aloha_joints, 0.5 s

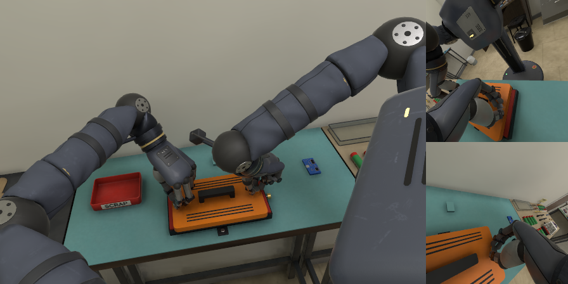R joints 121 6 -115 108 98 -95 152, 447 -43 51, 0 1 -100, 50 -87 -1, 9, tips 16 34 124, 24 57 125, 6 58 126, -10 40 64, -21 39 58. L joints 98 32 -98 79 133 -98 -104, 488 139 51, 0 0 -100, 88 47 0, 9, tips 14 -34 124, 24 -58 125, 7 -58 125, -10 -40 63, -21 -39 57. Torso joints 564. Base. Camera 19 194 608, 72 -24 -65, -36 -93 -6
[1.719, 0.558, -1.713, 1.372, 2.328, -1.707, -1.812, 0.09, 0.014, -0.034, 0.124, 0.024, -0.058, 0.125, 0.007, -0.058, 0.125, -0.010, -0.040, 0.063, -0.021, -0.039, 0.057, 2.114, 0.105, -2.000, 1.881, 1.710, -1.665, 2.654, 0.09, 0.016, 0.034, 0.124, 0.024, 0.057, 0.125, 0.006, 0.058, 0.126, -0.010, 0.040, 0.064, -0.021, 0.039, 0.058, 0.564, 0.000, 0.000, 0.000]

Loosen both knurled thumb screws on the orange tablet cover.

[1.831, 0.873, -1.826, 1.770, 2.206, -1.025, -0.870, 0.00, 0.018, -0.053, 0.117, 0.022, -0.047, 0.121, 0.005, -0.051, 0.122, -0.010, -0.040, 0.058, -0.021, -0.039, 0.053, 2.151, 0.420, -2.031, 2.221, 1.211, -1.212, 1.870, 0.00, 0.016, 0.054, 0.117, 0.021, 0.047, 0.122, 0.005, 0.048, 0.121, -0.010, 0.041, 0.058, -0.021, 0.039, 0.053, 0.565, 0.000, 0.000, 0.000]
